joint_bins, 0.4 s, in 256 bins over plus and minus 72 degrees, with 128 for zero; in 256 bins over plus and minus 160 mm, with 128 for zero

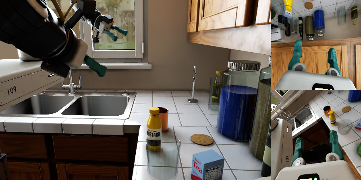R joints 49 15 25 134 -124 -71 -132, 345 -130 358, 9 88 -47, 95 -22 -22, 72. L joints 58 -7 -2 140 -106 -58 -143, 344 359 421, 82 -20 -53, 39 88 27, 72. Torso joints 931. Camera 493 -530 415, -9 96 -27, 100 9 -2

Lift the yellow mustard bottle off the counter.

114 126 130 126 135 142 190 255 118 144 136 133 153 140 158 255 128
